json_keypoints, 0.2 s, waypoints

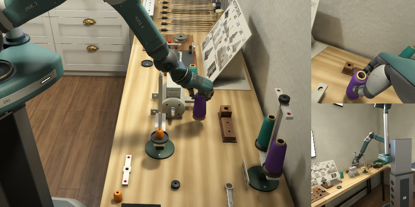R 471 503 133, -14 35 -93, 93 37 0, 19, tips 15 22 124, 15 68 125, 7 44 63. Base. Camera 914 -401 848, -46 65 -60, 81 58 0
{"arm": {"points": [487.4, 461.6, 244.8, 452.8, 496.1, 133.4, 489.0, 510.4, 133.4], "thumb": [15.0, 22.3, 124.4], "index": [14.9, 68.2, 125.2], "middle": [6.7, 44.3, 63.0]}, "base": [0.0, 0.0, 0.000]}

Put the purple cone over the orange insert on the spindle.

{"arm": {"points": [487.8, 457.4, 271.6, 460.5, 494.8, 160.2, 482.8, 503.4, 160.2], "thumb": [16.3, 40.1, 120.4], "index": [17.4, 51.6, 120.3], "middle": [6.7, 44.5, 62.6]}, "base": [0.2, 0.0, 0.000]}
